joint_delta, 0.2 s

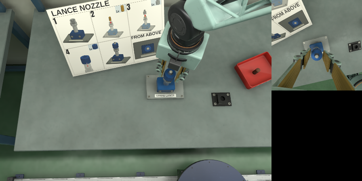R joints -32 32 121 0 27 -125, 564 338 160, 0 0 -100, -39 -92 0, 50. Torso joints 161. Camera 276 473 894, 30 -1 -96, -3 -100 0

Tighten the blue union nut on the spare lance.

R500500500498500297500
